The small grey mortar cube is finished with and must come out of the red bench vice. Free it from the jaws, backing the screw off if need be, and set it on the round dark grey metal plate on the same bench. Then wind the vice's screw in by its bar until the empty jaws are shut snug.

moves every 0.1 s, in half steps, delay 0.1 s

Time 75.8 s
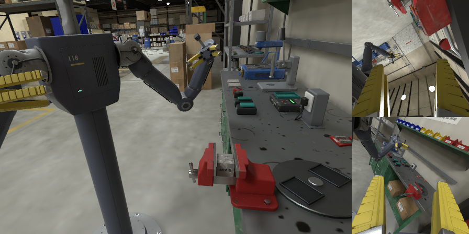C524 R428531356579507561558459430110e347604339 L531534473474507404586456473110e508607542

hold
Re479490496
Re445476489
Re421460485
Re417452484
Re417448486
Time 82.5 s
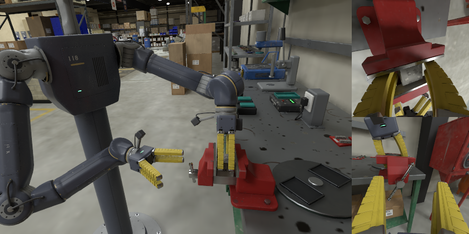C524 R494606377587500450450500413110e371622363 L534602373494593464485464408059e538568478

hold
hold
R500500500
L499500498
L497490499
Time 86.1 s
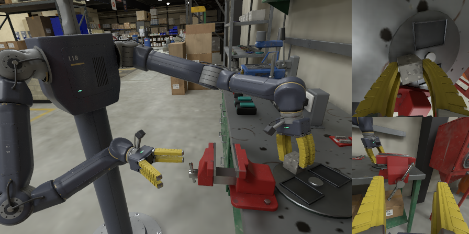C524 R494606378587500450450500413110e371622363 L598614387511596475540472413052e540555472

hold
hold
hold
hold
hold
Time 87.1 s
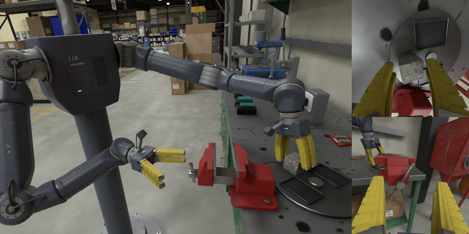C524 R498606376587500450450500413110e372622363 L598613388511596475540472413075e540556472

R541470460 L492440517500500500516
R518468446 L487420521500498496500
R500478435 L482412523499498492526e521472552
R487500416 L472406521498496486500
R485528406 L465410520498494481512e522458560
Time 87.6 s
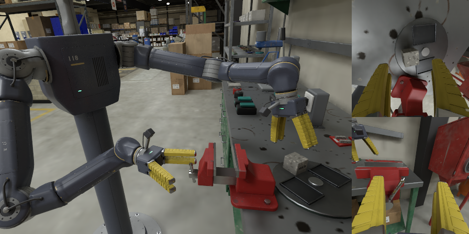C524 R504599363587500450450500413110e379616354 L595595392516595474540470413101e545550482

R486564419 L464420518499494478500e519452553
R488594429 L470434516500496480503e514454542
R496614476 L477454508500496485500e509466525
R504614524 L487470506499498492500
R513588573 L495488502
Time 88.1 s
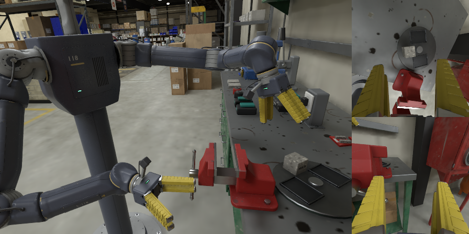C524 R503617350587500451451503413110e370613349 L587578396533591475538462415110e549540494

R518552599 L500496500500500500500
R521504611 L500500500
R520466605e540524550
R518426590e541510528
R515396568e536498508 L502500504
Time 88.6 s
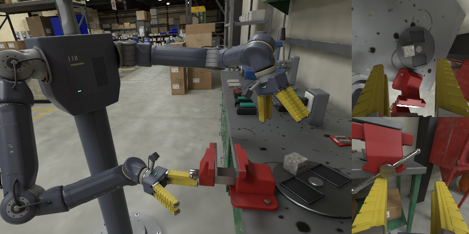C524 R506622368585501448448500415105e375622364 L586577396534591474538462415110e549539494

R503386507e522482475
R494402452 L498500496
R488432413
R483470398
R483520396
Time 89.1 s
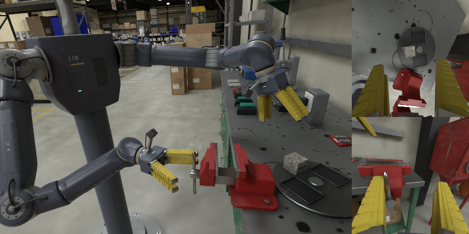C524 R506600364587501451451499413110e380618357 L587577397534591474538462415110e549539495

R484558400
R490596432 L499500498
R498616475
R503614527e501534546
R510596568 L502500499
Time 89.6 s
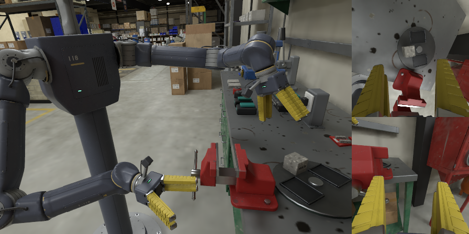C524 R504617350587500451451503413110e370615352 L587577397534591474538462415110e549539495

R518552599 L499500498
R521512611
R519464603
R521428596
R515400563 L502500504
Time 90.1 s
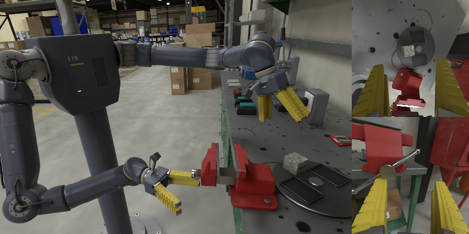C524 R507622368585501448448500415103e376623366 L586577395534591474537462415110e549539494

R503386512e526482475
R492410447
R488432418 L499500498
R483476398
R484520394
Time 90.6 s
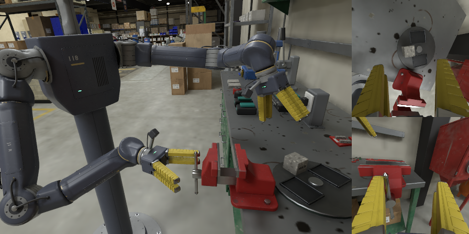C524 R507600364587501451451499413110e380619359 L587577397534591474538462415110e549539494

R486564404
R489596426
R496614476
R503618521
R512594571 L500500500
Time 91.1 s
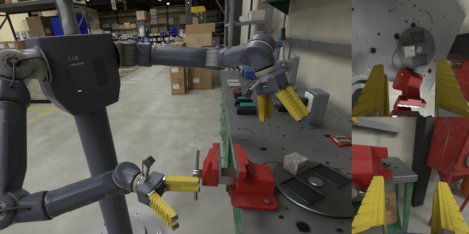C524 R506616350587500451451502413110e371616353 L587577396534591474537462415110e549539495

R517558598e528538568
R520510609
R520470605
R519430592
R515402570 L501500502
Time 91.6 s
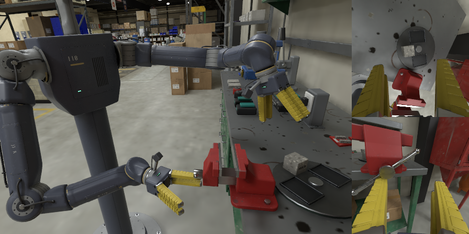C524 R509622367585501448448500415103e377624368 L586577396534591474537462415110e549539494

R503388512
R491410449 L498500496
R487434412
R483472398e468458422 L499500503
R484522395503500497500
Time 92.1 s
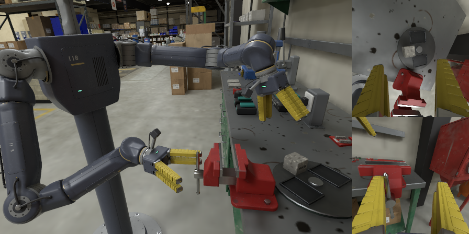C524 R509600364587501451451499413110e381620362 L587577397534591474538462415110e549539495

R483560398
R489596431
R496616471 L502500499
R505616526
R512598567 L503500501
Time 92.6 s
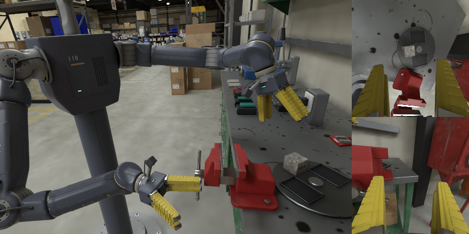C524 R507617349587499451451503413110e372618355 L587577396534591474537462415110e549539495

R518556599
R519514612 L499500498
R519466603
R519430597
R514402566e535496504
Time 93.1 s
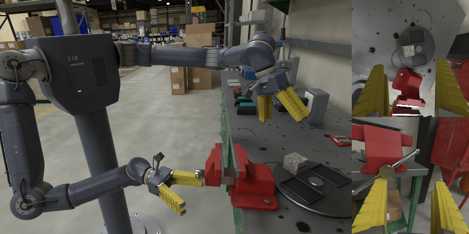C524 R510621367585501448448500415103e377626371 L586577395534591474537462415110e549538494

R505386515e528482474 L500500504
R493414444
R488434413 L498500496
R485476397
R484520394 L501500502
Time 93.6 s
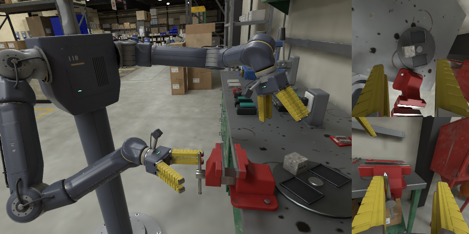C524 R510600364587500451451499413110e381621364 L587577397534591474538462415110e549538494

R483564402
R487598425 L498500496
R497616473
R503620521
R513596569 L500502500
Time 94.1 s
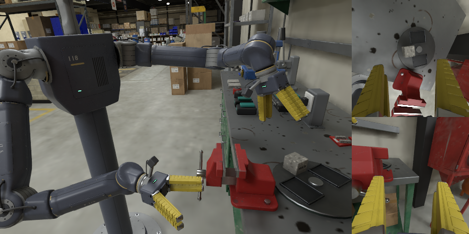C524 R509616349587499451451503413110e373619358 L587577396534591474537462415110e549538495

R517560598
R520510609
R518472606e534520553 L500500500
R517432593e535508530
R514404572e535498511 L501500502
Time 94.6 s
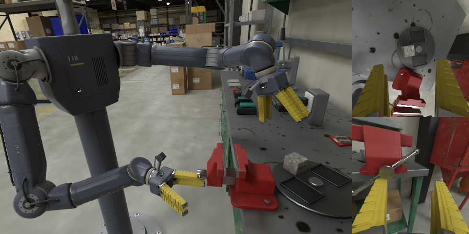C524 R511622367585501448448500415102e378627373 L586577396534591475537462415110e549538494

R505398526
R498432481 L499500498
R498462477 L499500498
R500484491
hold
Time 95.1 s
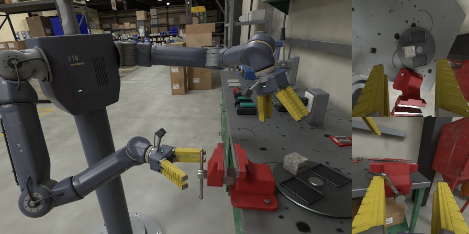C524 R513603372587500451451500413110e383625371 L587577397534591474538462415110e549538495

R500502500 L500500500
hold
L500500500
R498494486
R495478463
R489476431
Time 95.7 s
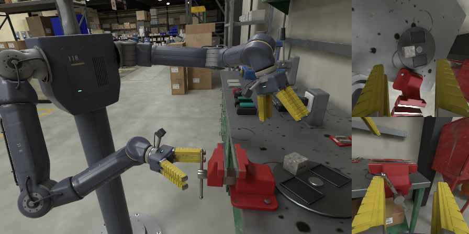C524 R513602370587500451451500413110e383625371 L587577397534591474538462415110e549538495

R483490402
R483524396
R482562399
R488594429
R496614476
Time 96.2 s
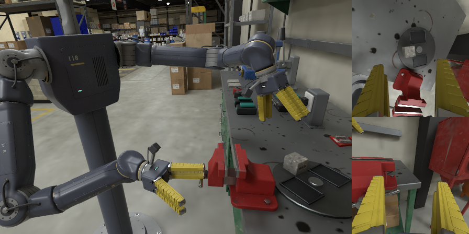C524 R510607351588499452452503412110e376619359 L587577397534591474538462415110e549538495

R503612523
R512592567
R519548597 L500500500
R521508611
R519464603
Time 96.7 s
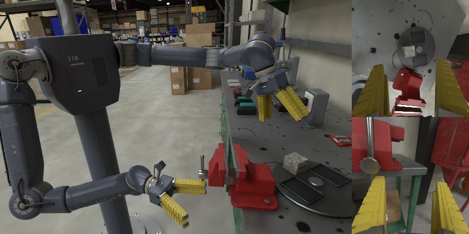C524 R512625360586500450450501414106e376626371 L586577396534591474538462415110e549538495

R519426592e537506530
R515398563
R503386501 L501498502
R495406450 L498500496
R489430415
